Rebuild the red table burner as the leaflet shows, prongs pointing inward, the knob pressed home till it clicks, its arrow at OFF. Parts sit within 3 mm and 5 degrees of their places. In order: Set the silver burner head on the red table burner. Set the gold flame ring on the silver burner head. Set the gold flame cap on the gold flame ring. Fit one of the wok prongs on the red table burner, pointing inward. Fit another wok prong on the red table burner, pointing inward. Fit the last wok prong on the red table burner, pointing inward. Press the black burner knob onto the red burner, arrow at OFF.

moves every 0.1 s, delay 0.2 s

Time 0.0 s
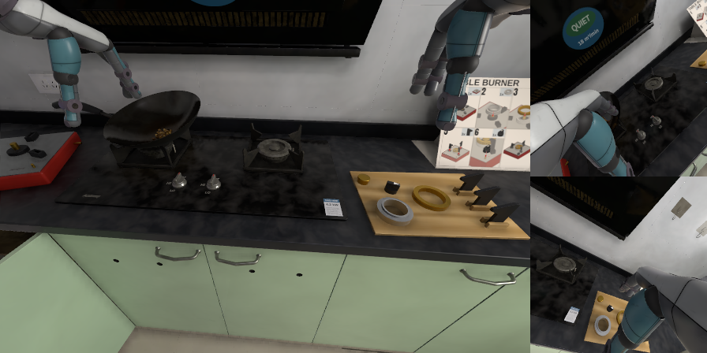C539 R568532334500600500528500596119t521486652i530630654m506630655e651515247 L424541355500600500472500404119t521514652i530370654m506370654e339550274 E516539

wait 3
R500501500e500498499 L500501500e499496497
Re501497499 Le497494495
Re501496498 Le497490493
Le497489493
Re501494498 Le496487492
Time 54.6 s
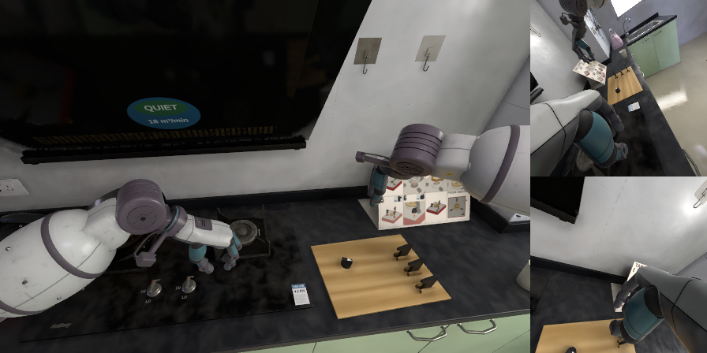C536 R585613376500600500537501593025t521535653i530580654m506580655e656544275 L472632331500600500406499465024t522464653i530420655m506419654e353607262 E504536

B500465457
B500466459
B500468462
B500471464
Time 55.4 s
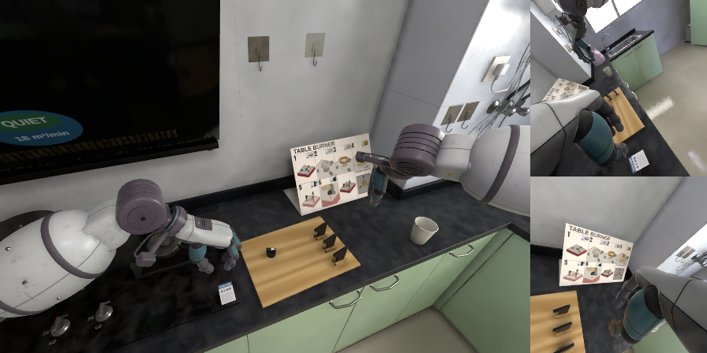C536 R585613376500600500537501593025t521535653i530580654m506580655e659544272 L472632331499600500406499465024t522464653i530420655m506419654e356607265 E504536

B500482478
B500485481
B500487484
B500490488
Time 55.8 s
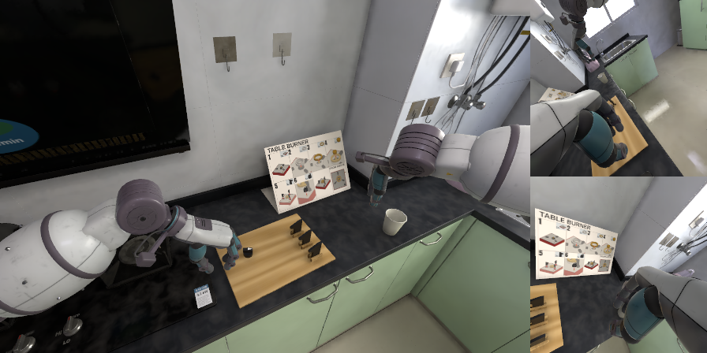C536 R585613376499600500537501593025t521535653i530580654m506580655e658544272 L471632331499600500406499465024t522464653i530420655m506419654e356607264 E504536

B500493491
B500496494
hold
hold
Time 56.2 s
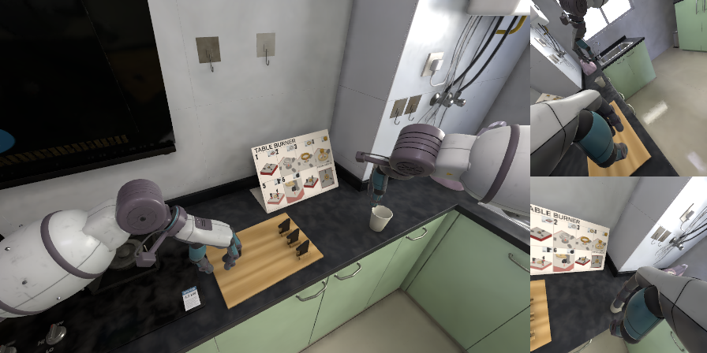C536 R585613376499600500537501593025t521535653i530580654m506580655e658544272 L472632331499600500406499465024t522464653i530420655m506419654e356607264 E504536

L500501500500501500500
L504503503500505500500
L510507507500510500500
L522510514500517500500
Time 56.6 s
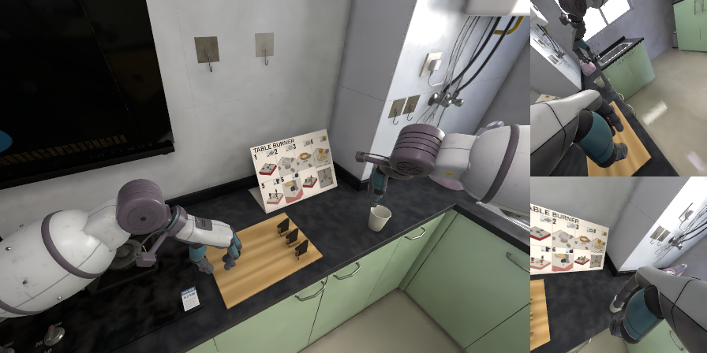C536 R585613376500600500537500593025t521535653i530580654m506580655e659544272 L472632332500600500405500468024t522464653i530420655m506419654e357607266 E504536

L534512522500522500500
L543512529500525500500
L548512532500526500500
L550511532500525500500
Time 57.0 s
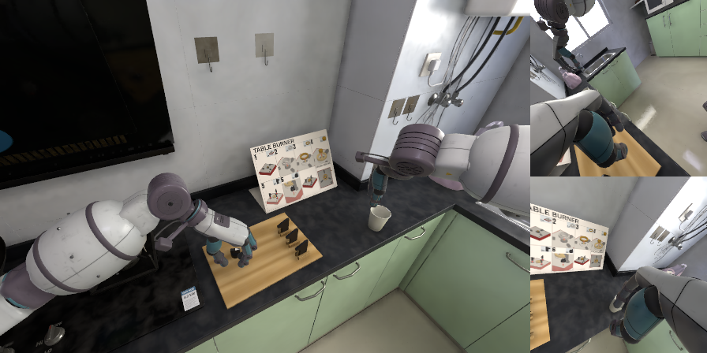C536 R585613376500600500537500593025t521535653i530580654m506580655e659544272 L485637340500600500400500496024t522464653i530420655m506419654e372614280 E504536

L551510532500524500500
L550509533501524500500
L550509533501524500500
L550510534501524500500
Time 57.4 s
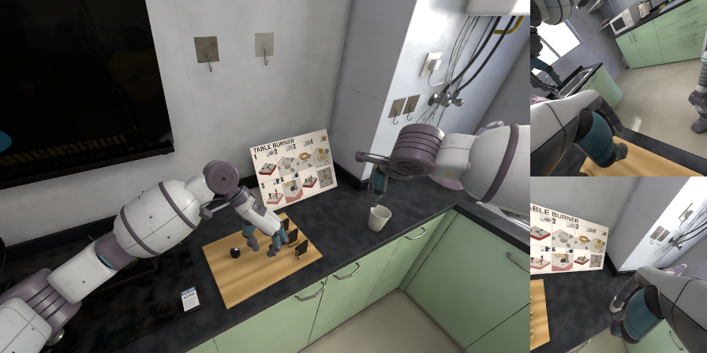C536 R585613376500600500537500593025t521535653i530580654m506580655e659544272 L506641354500600499406500533024t522464653i530420655m506419654e397617301 E504536

L550511534501523500500
L549512534501523501500
L547515532501524501500
L542519528501524500500e567474525
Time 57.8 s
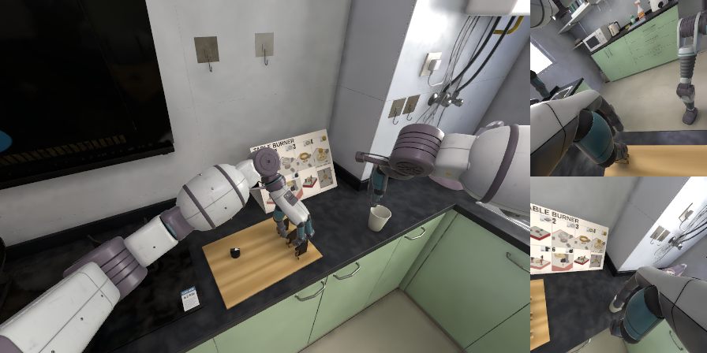C536 R585613376500600499537501593025t521535653i530580654m506580655e659544272 L529647369500600499425501567024t522464653i530420655m506419654e427611317 E504536

L533523522502522500500e556470521
L519522515502517500500e539478513
L508517508502512500500e524489505
L501512502501506500500
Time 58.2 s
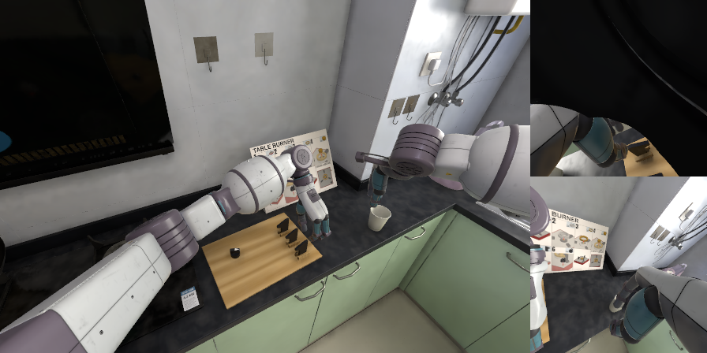C536 R585613376500600500537500593025t521535653i530580654m506580655e658544272 L540655377500600499446501584024t522464653i530420655m506419654e451600326 E504536

hold
hold
hold
hold
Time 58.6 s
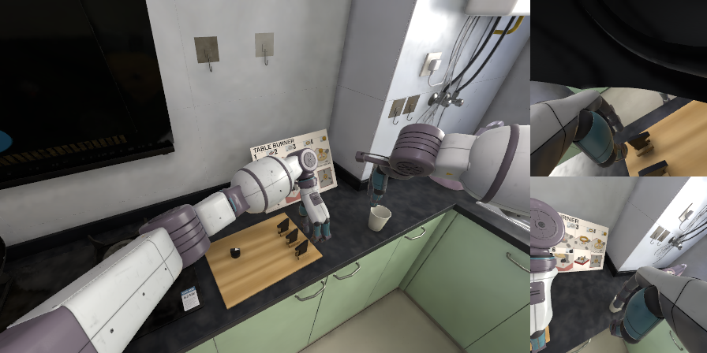C536 R585613376500600500537500593025t521535653i530580654m506580655e659544272 L541658378500600500451500587024t522464653i530420655m506419654e454600327 E504536

hold
L501500500
hold
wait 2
L493503497
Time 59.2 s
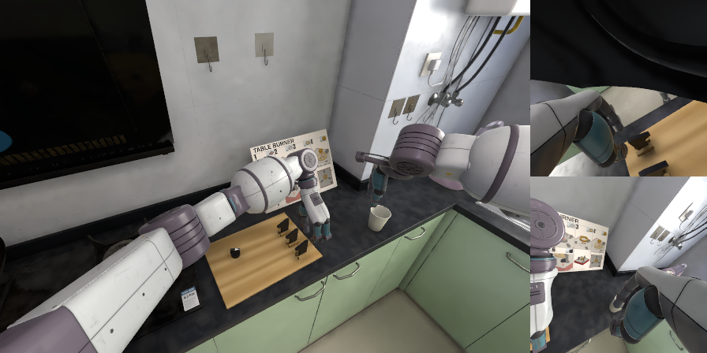C536 R585613376500600500537501593025t521535653i530580654m506580655e659544272 L542658378500600500451500587024t522464653i530420655m506419654e454600326 E504536

L487507494500501501500t500497500i500503500m500501500
L483514492t500500501i500501500
L485517493500501500500t500498500i500502500
L490519496t500501500i500499500
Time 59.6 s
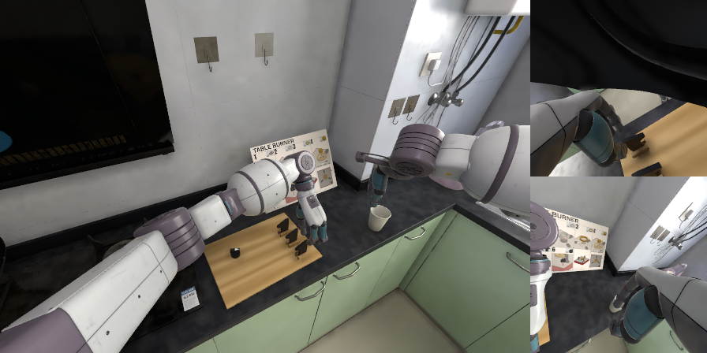C536 R585613376500600500537500593025t521535653i530580654m506580655e659544272 L536662375499600500451500587022t522463653i530421655m506420654e450602325 E504536

L497517498t500499500i500502500m500501500
L500513500t500496500i500505500m500504500
L500510500
L500506500t500496500i500505500m500504500
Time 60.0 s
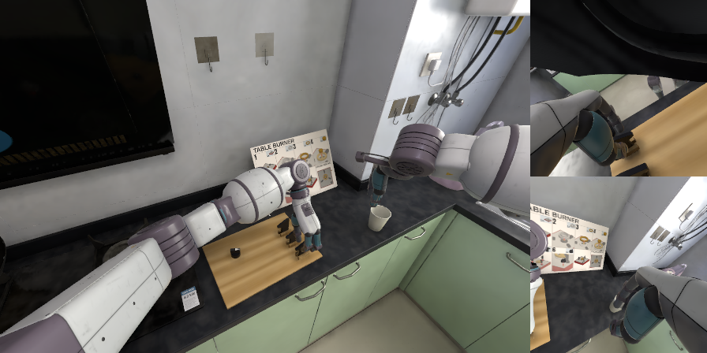C536 R585613376500600500537501593025t521535653i530580654m506580655e659544272 L535668374500600500452500588017t522461653i530425655m506423654e448606323 E504536

L500502500t500496500i500505500m500504500
Li500505500m500504500
Lt499496500i500506500m500504500
Lt499501500i500501500m500504500
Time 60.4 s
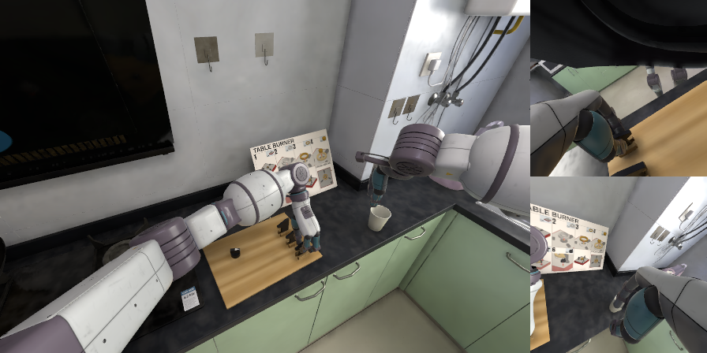C536 R585613376500600500537500593025t521535653i530580654m506580655e659544272 L535669375500600500452500588008t522457653i530430655m506428654e448606323 E504536

Lm500504500
Lm500505500
Lm500502500
Lt501494499i500504499m500500499
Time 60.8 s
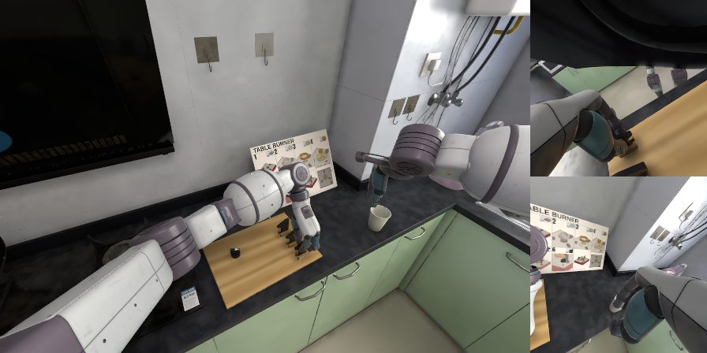C536 R585613376500600500537501593025t521535653i530580654m506580655e659544272 L535669374500600500452500588007t521459653i530431655m506432655e448606323 E504536

Lt501489497i500507498m500500499
Lt501487496i500509497m500502498
Lm500504499
Lt501489497m500504498
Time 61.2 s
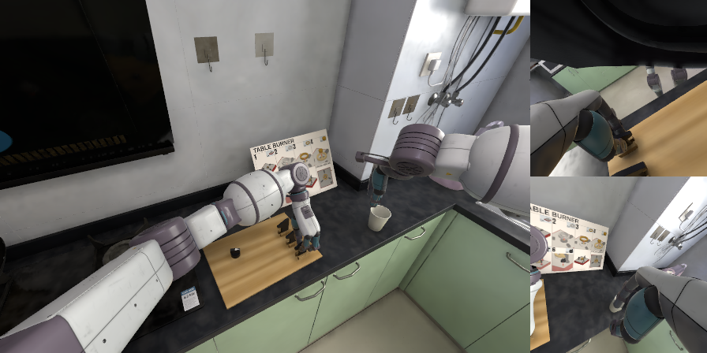C536 R585613376500600500537501593025t521535653i530580654m506580655e659544272 L535669374500600500452500588004t521456653i530432655m506431654e448606323 E504536

hold
hold
R496502503500495500500 L500490500
R489505507500489500500 L498478499500499500500
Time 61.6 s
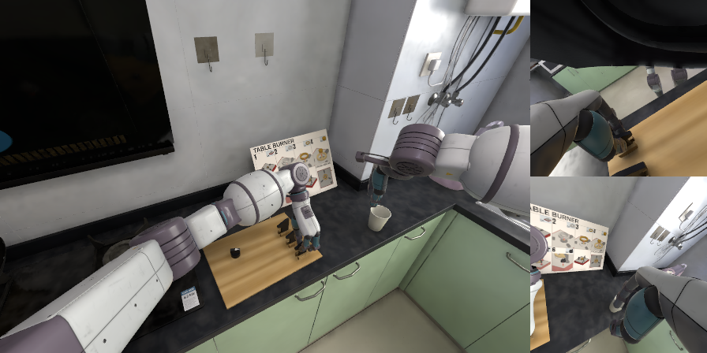C536 R585613376500600500537500593025t521535653i530580654m506580655e659544272 L535669374500600500452500588004t521456653i530432655m506431654e448606323 E504536

R476511514500484500500 L489466496501492500500e472495502
R463518521500482500500 L477462491500485500500e452500497
R453523527500482500500 L461463485499480499500e436506488
R449525529501483500500 L450468480499478499500e427510480
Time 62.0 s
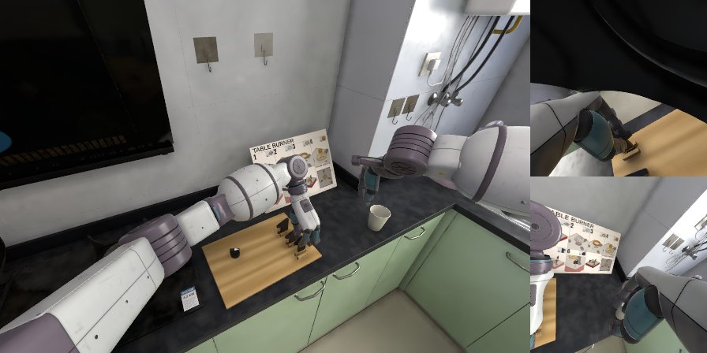C536 R573619383500600499515501599025t521535653i530580654m506580655e655546278 L528655372499600501440499580004t521456653i530432655m505431654e437605323 E504536

R448526528501483501500 L444472478499478499500e424508474
R449530524501483501500 L444476475499479499500e427505470
R451530522501483501500 L444476476499479499500
R451532520501483501500 L444476476499479499500
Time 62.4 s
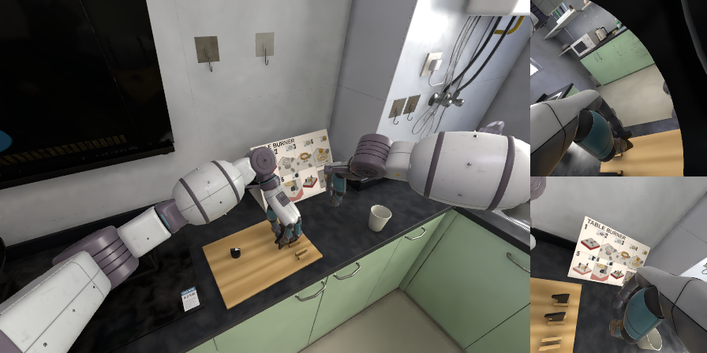C536 R553630394500600499490501599025t521535653i530580654m506580655e643551293 L507643363500600501418499557004t521456653i530432655m505431654e407608313 E504536

R450536517501483500500 L444478476498480500500
R451539514501483500500 L443478476498480500500
R459539512501483501500 L444477477499479499500
R469538509501485501500e475516517 L444477477499478499500
